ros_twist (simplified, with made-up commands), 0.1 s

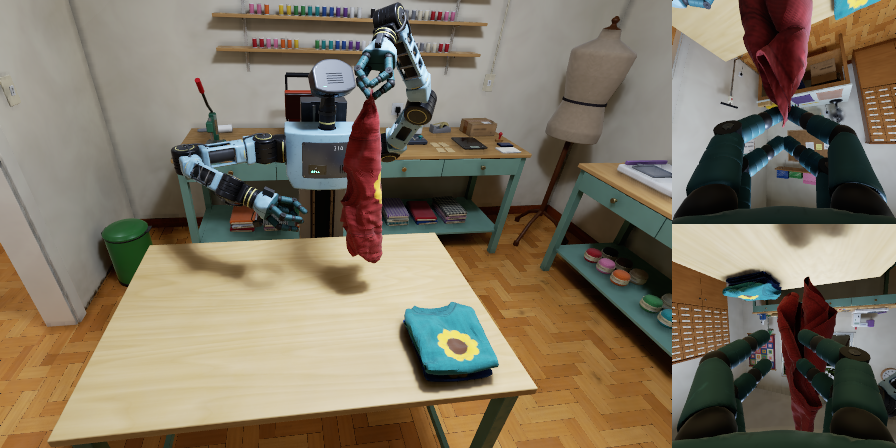R 489 -128 243, 34 88 -32, -93 36 1, 28, tips 19 -22 131, 19 22 131, -19 22 131, -19 -22 131. L 515 48 613, 71 -32 -62, 43 90 2, 0, tips 19 9 128, 19 -6 128, -19 -5 128, -19 5 128. Base. Camera 1391 -154 788, -84 13 -53, 13 99 4

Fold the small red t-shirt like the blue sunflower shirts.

right_twist: {linear: {x: 0.044, y: 0.085, z: -0.058}, angular: {x: 0.08, y: -0.05, z: 0.31}}
right_gripper: {position: 0.028}
right_thumb: {thumb_x: 0.000, thumb_y: 0.000, thumb_z: 0.000}
right_index: {index_x: 0.000, index_y: 0.000, index_z: 0.000}
right_middle: {middle_x: 0.000, middle_y: 0.000, middle_z: 0.000}
right_ring: {ring_x: 0.000, ring_y: 0.000, ring_z: 0.000}
left_twist: {linear: {x: -0.018, y: 0.001, z: 0.026}, angular: {x: 0.11, y: -0.14, z: -0.06}}
left_gripper: {position: 0.000}
left_thumb: {thumb_x: 0.000, thumb_y: 0.000, thumb_z: 0.000}
left_index: {index_x: 0.000, index_y: 0.000, index_z: 0.000}
left_middle: {middle_x: 0.000, middle_y: 0.000, middle_z: 0.000}
left_ring: {ring_x: 0.000, ring_y: 0.000, ring_z: 0.000}
cmd_vel: {linear: {x: 0.000, y: 0.000}, angular: {z: 0.00}}
